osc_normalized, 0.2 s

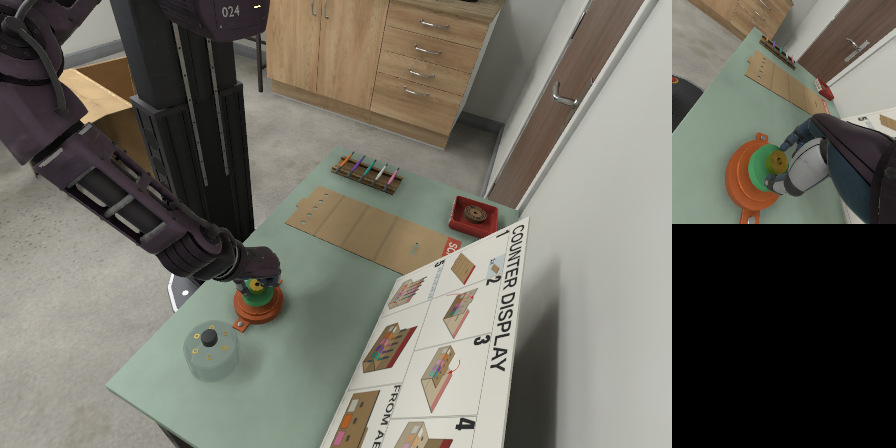R 406 -247 62, 1 1 -100, 19 98 1, 22, tips 13 15 105, 13 63 106, 6 36 62, -8 34 55, -18 33 49. Base. Camera 709 -489 598, -39 60 -70, 78 62 10

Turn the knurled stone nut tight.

[-0.004, -0.006, -0.001, -0.004, 0.000, 0.646, 0.45, 0.000, 0.000, 0.000, 0.000, 0.000, 0.000, 0.000, 0.000, 0.000, 0.000, 0.000, 0.000, 0.000, 0.000, 0.000, 0.000, 0.000, 0.000]
